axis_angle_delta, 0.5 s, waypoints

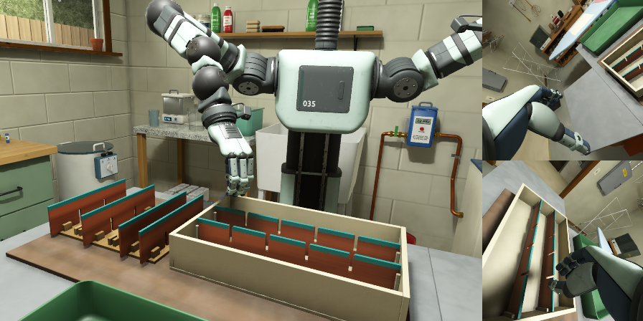R 522 -175 133, 0 -3 -100, 77 63 -2, 20, tips 13 23 105, 17 56 105, 3 55 106, -10 56 103. L 468 282 312, 0 0 -100, -100 0 0, 81, tips 13 10 103, 18 -89 104, 3 -89 105, -11 -90 102. Base. Camera 1095 -84 334, -96 -14 -25, -15 99 3

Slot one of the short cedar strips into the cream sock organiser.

right position: -0.2 -9.6 -0.2; rotation: 0.03 0.02 1.00 35.4; gripper: 2.0; thumb: 0.0 0.0 0.0; index: 0.0 0.0 0.0; middle: 0.0 0.0 0.0; ring: 0.0 0.0 0.0
left position: 0.0 0.0 0.0
base: 0.0 0.0 0.0
